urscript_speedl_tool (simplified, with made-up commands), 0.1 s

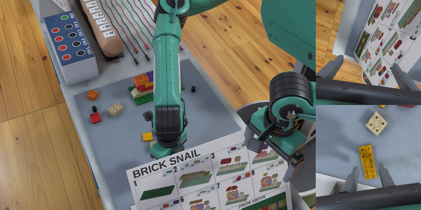R 3 964 612, 1 100 1, 65 -1 76, 43. L 226 723 466, -1 100 0, -58 0 81, 110. Base. Camera 1020, -3 75 66, 100 3 0

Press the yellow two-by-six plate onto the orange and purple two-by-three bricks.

right: speedl(in_tool([-0.004, -0.001, 0.067, 0.00, 0.00, 0.00]), a=5)
right: rq_move(156)
left: speedl(in_tool([0.000, 0.000, 0.000, 0.00, 0.00, 0.00]), a=5)
left: rq_move(0)
set_base([0.000, 0.000, 0.00])
